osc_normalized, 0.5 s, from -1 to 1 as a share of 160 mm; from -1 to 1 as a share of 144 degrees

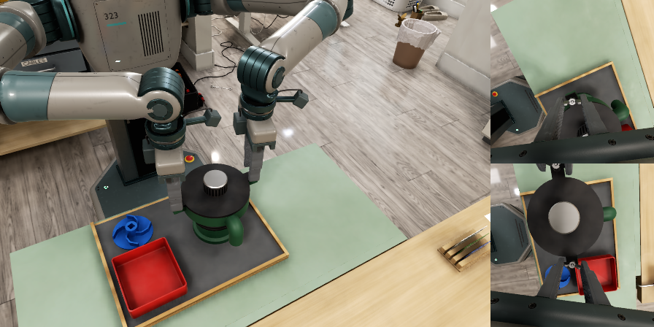R 639 -96 171, 0 0 -100, 96 -30 0, 35. L 639 90 170, 0 0 -100, 96 -27 0, 35. Base. Camera 1121 -231 781, -59 37 -72, 49 87 5

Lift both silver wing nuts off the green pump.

[-0.004, -0.004, 0.015, 0.000, 0.000, 0.015, 0.60, 0.000, -0.001, 0.018, 0.000, 0.000, 0.015, 0.60, 0.000, 0.000, 0.000]
